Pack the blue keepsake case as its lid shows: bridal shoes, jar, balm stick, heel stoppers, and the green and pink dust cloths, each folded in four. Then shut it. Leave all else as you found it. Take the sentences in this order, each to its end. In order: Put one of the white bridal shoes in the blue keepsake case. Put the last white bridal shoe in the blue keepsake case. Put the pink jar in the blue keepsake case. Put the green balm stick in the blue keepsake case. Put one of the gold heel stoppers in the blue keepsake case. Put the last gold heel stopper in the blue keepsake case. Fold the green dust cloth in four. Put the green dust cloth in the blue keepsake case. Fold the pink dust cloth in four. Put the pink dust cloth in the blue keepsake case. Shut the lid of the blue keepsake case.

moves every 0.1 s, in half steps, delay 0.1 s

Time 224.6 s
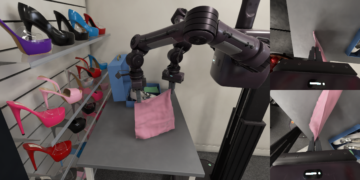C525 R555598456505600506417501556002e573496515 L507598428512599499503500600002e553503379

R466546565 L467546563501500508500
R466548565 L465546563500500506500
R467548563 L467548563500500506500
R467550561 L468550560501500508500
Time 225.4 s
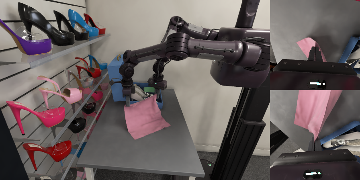C525 R540621482504600506417500556002e571507529 L492621454503600500502500600002e546524409

R480544539e496552525 L480544539502500506500
R487530530e497544520 L487530528e528560573
R495514515e499524509 L496512512e523542551
L504500501499500503500
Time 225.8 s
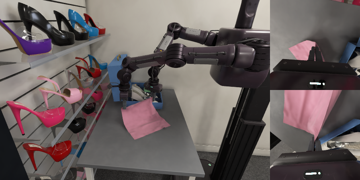C525 R535630490504600506417500556002e570516534 L487630463501600500502500600002e550536425

hold
hold
R501498497
hold
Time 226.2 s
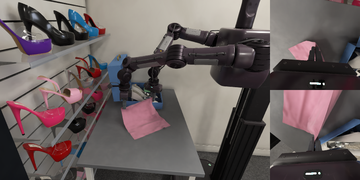C525 R535630490504600506417500556002e570517534 L487630463500600500502500600002e551538427

hold
R510500486499500503500 L515502482
R517502471497500503500 L524504466
R529506451495500504500 L534506447
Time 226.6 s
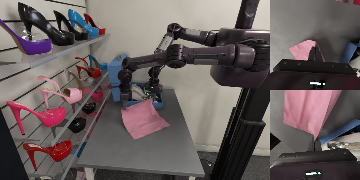C525 R536630488503600505417500556002e570517534 L488631461500600499502501600002e550537425

R535512439493500505500 L541508436
R537518438495500504500 L541516436
R534526446496500501500 L537524444501498497500
R530536453496500501500 L533534454
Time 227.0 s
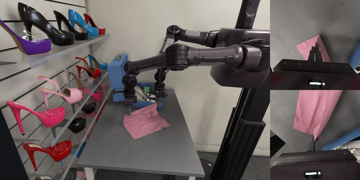C525 R543634476500600501418500557002e569521531 L496634448500600500502500600002e545533403

R526542461e489532464 L528542460500496500500
R522542467e490528465 L526544465
R522540471 L521540469500496500500
R517538477 L517538477
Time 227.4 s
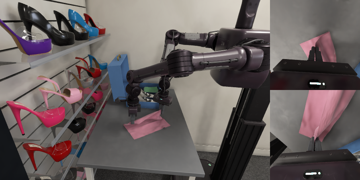C525 R548643467500600500418500557002e566527524 L501643439500600500500500600002e546537392

R515536482 L514536480
R513534483 L513534483500498500500
R514532485 L514532485
R509526488 L512526487
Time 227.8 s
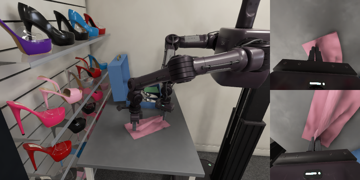C525 R551651463500600500418500557002e565534519 L504651435500600500498500600002e546541389

R507518491500500500520 L507516491500498500520e500506506
L505506496
hold
L503498501
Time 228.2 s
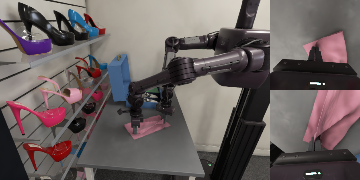C525 R552654461500600500418500557002e565538517 L505655433501600500497500600003e547542388

hold
hold
L504496501
R507492495 L507490495
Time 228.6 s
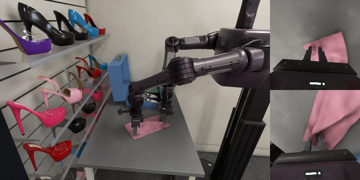C525 R552654461500600500418500557022e565538517 L505655433501600500497500600022e547542388

R509480490 L509478490
R507458491498498501500e497470499 L509458490499502503500
R502444499498494501500e497458510 L509444495499506503500
R493452509496486501500 L513452500501514504500
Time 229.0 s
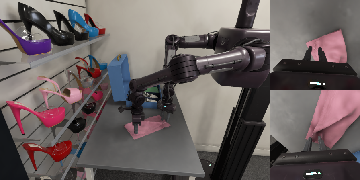C525 R553648459500600500417500556022e565534517 L506648431499600500498500600022e547539384

R486470515494478502500 L520468501501522504500
R479480518491470503500 L522478503500528506500e503474486
R480488520489466504500 L526488501501532508500
R478490521489464504500 L529492503503532508500
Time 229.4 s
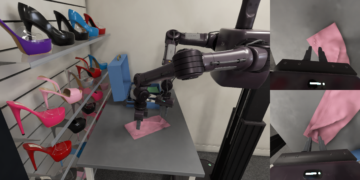C525 R549642462499600494408501539022e566527522 L510642431495600501516499599022e548533378

R476492517491464503500 L529492503503532508500
R473492514490464501500 L527492503503534508500
R471492513488466502522 L529494504503534508526
R467492510488466502500 L529496511503532508500
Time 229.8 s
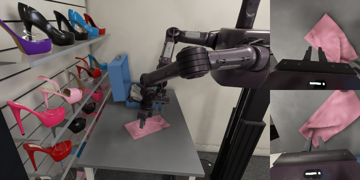C525 R543640466500599486401501513022e567524528 L515641432490599505540499591022e549531373

R464492506489464500500e501508510 L530498513505532507500
R460494501489464500500e499522504 L533500514505532507500
R457496498489466500500e497526497 L533502516505532507500
R454496497489466500500e494520483 L533502520505534507500
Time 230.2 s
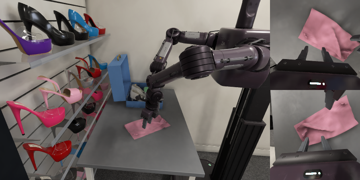C525 R534639467504597478401501486044e568525530 L522641434487599511562499579048e551529369

R453494493489464498500e490516465 L533504520506534506500e504514488
R452494492490464497500e486524456 L533504520506532506500e508516487
R452496492490466497500 L533506522506530504500
R464498494491472499500 L528504518504526505500
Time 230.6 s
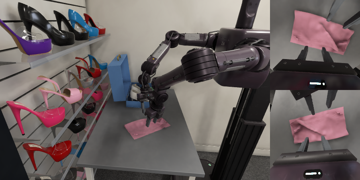C525 R523638465513595473408501460044e566529525 L528642439486597519579499561048e552531366

R473496497494480500500 L520502514503518503500
L513500508503510501500
R499498503498498501500
hold
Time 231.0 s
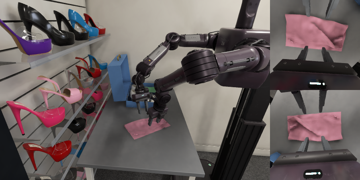C525 R518638464518594471414500449044e565531517 L532643441487597523586500551048e553532365

hold
hold
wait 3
L503498503
R503498503
